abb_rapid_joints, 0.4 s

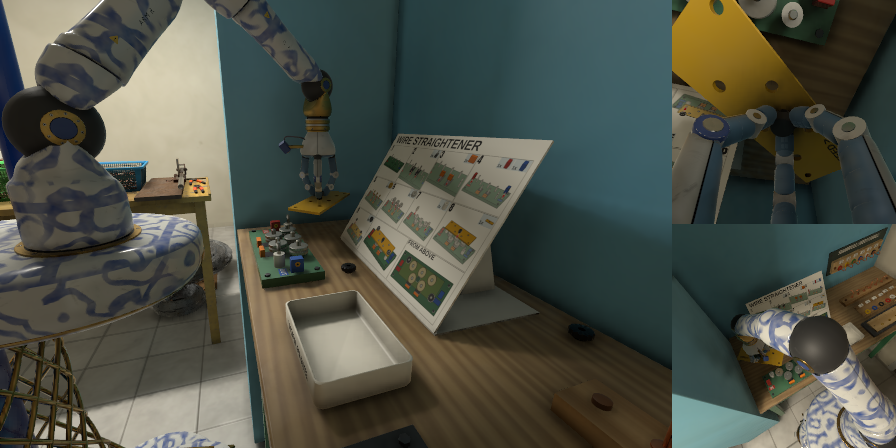R joints -28 32 -5 96 3 51 -51, 508 201 121, 1 1 -100, 31 95 1, 15, tips 0 -16 146, 12 7 146, -14 9 147. Torso joints 536. Base. Camera 285 -586 280, 31 90 -29, 95 -32 1
MoveAbsJ [-27.7,32.1,-4.9,95.9,3.5,51.4,-50.6], vmax, fine, tool0;
g_MoveTo 15.0;
Set_thumb [0.0,-16.2,146.4];
Set_index [11.9,7.2,146.2];
Set_middle [-13.8,8.9,147.0];
Set_torso [536.2];
Set_base [0.0,0.0,0.0];

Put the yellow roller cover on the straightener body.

MoveAbsJ [-20.9,20.3,0.5,115.5,0.2,43.8,-74.4], vmax, fine, tool0;
g_MoveTo 0.0;
Set_thumb [0.0,0.3,137.8];
Set_index [-7.6,-3.9,133.6];
Set_middle [8.0,-4.4,133.0];
Set_base [0.0,0.2,0.0];
